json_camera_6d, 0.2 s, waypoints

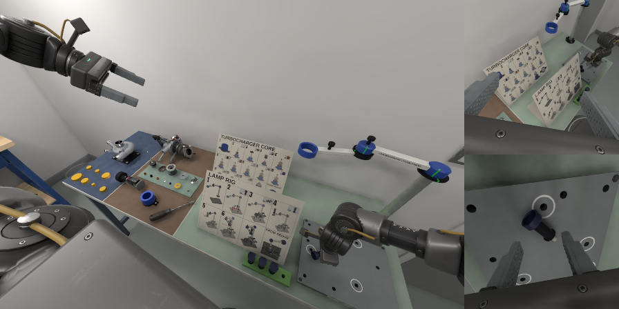R 358 382 667, 21 63 75, 25 -78 58, 54. L -262 -176 465, 80 27 53, 20 72 -67, 110. Base. Camera 823, 0 -75 -67
{"right": {"position": [0.358, 0.382, 0.667], "rotation": [-0.944, -0.067, 0.323, 0.252, -0.777, 0.577], "gripper": 0.054}, "left": {"position": [-0.262, -0.176, 0.465], "rotation": [0.559, -0.644, -0.521, 0.201, 0.716, -0.669], "gripper": 0.110}, "base": [0.000, 0.000, 0.000]}

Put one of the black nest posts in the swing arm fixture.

{"right": {"position": [0.349, 0.384, 0.667], "rotation": [-0.960, 0.087, 0.267, 0.105, -0.771, 0.628], "gripper": 0.054}, "left": {"position": [-0.262, -0.176, 0.464], "rotation": [0.559, -0.644, -0.522, 0.201, 0.716, -0.668], "gripper": 0.110}, "base": [0.000, 0.000, 0.000]}
